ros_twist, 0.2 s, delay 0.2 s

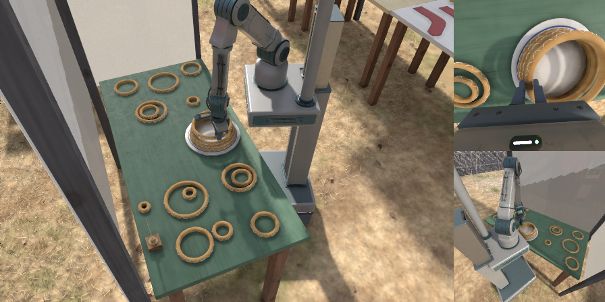R 302 222 86, 3 -11 -99, 34 -94 11, 16. Base. Camera 293 1309 1207, -2 -66 -75, -100 3 0

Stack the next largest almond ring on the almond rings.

twist: {linear: {x: 0.001, y: -0.002, z: -0.033}, angular: {x: -0.02, y: 0.00, z: 0.00}}
gripper: {position: 0.013}
cmd_vel: {linear: {x: 0.000, y: 0.000}, angular: {z: 0.00}}
